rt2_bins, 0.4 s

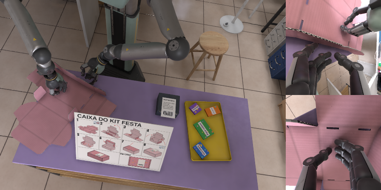R 571 -47 841, 1 0 -100, -100 -1 -1, 6, tips 0 -13 145, 23 12 147, 0 11 147, -23 11 147. L 439 48 886, 41 -51 -76, 4 -82 57, 6, tips 0 11 144, 23 -49 152, 0 -13 147, -23 -10 147. Base. Camera 907 504 1899, -44 -10 -89, -41 91 10

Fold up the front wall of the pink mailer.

0 125 129 139 128 129 116 226 128 128 128 128 126 128 128 128 128 128 127 128 112 172 117 129 127 129 246 128 129 129 128 154 124 128 129 128 128 128 128 128 128 128
